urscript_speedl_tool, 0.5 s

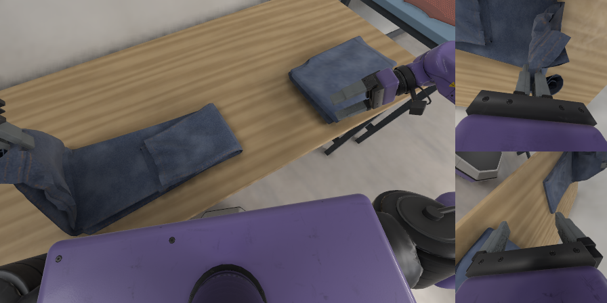R 311 425 326, -80 58 -12, -58 -81 -9, 94. L -412 331 166, 1 100 0, -88 1 -47, 12. Base. Head -9 66. Camera 1347, 0 91 41, 100 0 0

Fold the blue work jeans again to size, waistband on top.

speedl(in_tool([0.000, 0.000, 0.000, 0.00, 0.00, 0.00]), a=5) # right
rq_move(0) # right
speedl(in_tool([0.001, -0.219, -0.008, -0.44, 0.01, 0.01]), a=5) # left
rq_move(237) # left
set_base([0.000, 0.000, 0.000])
set_head([0.00, 0.00])
